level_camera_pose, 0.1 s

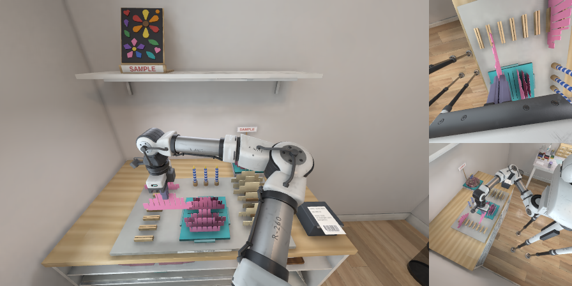R -178 421 362, 1 100 0, -3 0 100, 0. Base. Camera 619, 0 49 87, 100 0 0
R455605341501600500497500600000 B500500500

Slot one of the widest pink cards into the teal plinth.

R469605343502600500497500600000
